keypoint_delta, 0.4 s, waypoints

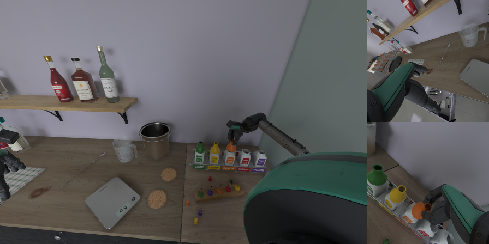R 281 454 591, -1 100 0, -10 0 100, 17, tips 15 30 124, 24 62 126, 6 62 125, -10 43 56, -22 42 51. L -500 335 251, 0 100 0, 58 0 -81, 96, tips 15 12 123, 21 -106 124, 4 -106 125, -13 -107 122, -28 -104 102. Base. Head -36 29. Camera 656, 0 49 87, 100 0 0

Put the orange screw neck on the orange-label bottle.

R500518499498500517502500487t502514496i499492498m500495498r500500500l501499501 L500500500 B500500500
